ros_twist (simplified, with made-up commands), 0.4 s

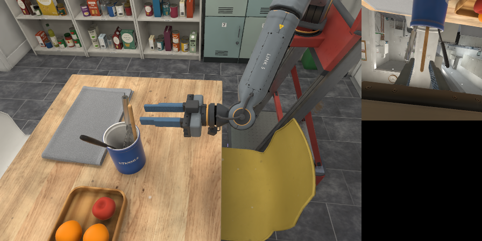R 634 611 267, 100 -1 -7, 1 100 1, 42. Camera 452 1080 779, 11 -66 -74, -99 -12 -4

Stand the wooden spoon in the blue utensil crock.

twist: {linear: {x: -0.109, y: -0.002, z: 0.067}, angular: {x: 0.00, y: 0.00, z: 0.00}}
gripper: {position: 0.042}
